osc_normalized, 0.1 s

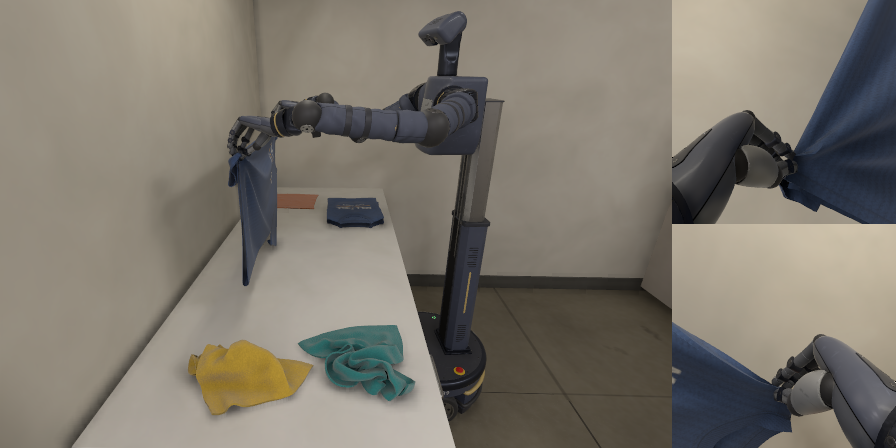R 699 -128 1291, 64 -4 -77, 76 -4 64, 0, tips 11 37 125, 21 51 126, 3 52 128, -12 47 122, -27 49 109. L 731 468 1289, 64 -3 -77, -60 60 -52, 0, tips 18 -39 125, 22 -54 127, 2 -50 126, -13 -47 122, -28 -49 110. Base. Camera 529 1455 1487, -5 -93 -38, -100 5 0

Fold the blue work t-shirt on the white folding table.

[-0.083, 0.008, -0.073, 0.001, -0.001, -0.007, 1.00, 0.000, 0.000, 0.000, 0.000, 0.000, 0.000, 0.000, 0.000, 0.000, 0.000, 0.000, 0.000, 0.000, 0.000, 0.000, -0.061, 0.007, -0.071, 0.001, 0.000, -0.009, 1.00, 0.000, 0.000, 0.000, 0.000, 0.000, 0.000, 0.000, 0.000, 0.000, 0.000, 0.000, 0.000, 0.000, 0.000, 0.000, 0.000, 0.000, 0.000]
